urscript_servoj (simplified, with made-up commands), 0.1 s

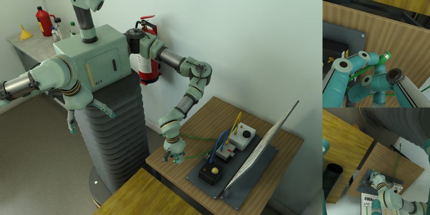R joints 125 51 -92 118 -83 113 112, 338 -187 1277, -15 22 -96, -20 95 25, 142, tips 0 -82 147, 71 41 147, -71 41 147. L joints 80 21 -102 96 100 -96 161, 504 85 920, 12 10 -99, -60 -79 -15, 17, tips 0 -29 102, 10 2 144, -10 1 145. Torso joints 468. Base. Camera 1003 -361 1890, -58 43 -69, 63 78 -4
right: servoj([2.1731, 0.8893, -1.6034, 2.0535, -1.4539, 1.9673, 1.9466])
right: rq_move(0)
right: set_thumb([0.000, -0.082, 0.147])
right: set_index([0.071, 0.041, 0.147])
right: set_middle([-0.071, 0.041, 0.147])
left: servoj([1.4048, 0.3640, -1.7805, 1.6816, 1.7445, -1.6719, 2.8132])
left: rq_move(225)
left: set_thumb([0.000, -0.029, 0.102])
left: set_index([0.010, 0.002, 0.144])
left: set_middle([-0.010, 0.001, 0.145])
set_torso([0.468])
set_base([0.000, 0.000, 0.0000])

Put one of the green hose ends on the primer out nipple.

left: servoj([1.4185, 0.3795, -1.8716, 1.8279, 1.4699, -1.7480, 2.8560])
left: rq_move(219)
left: set_index([-0.012, 0.004, 0.132])
left: set_middle([0.013, 0.004, 0.133])
set_base([0.000, 0.000, 0.0003])
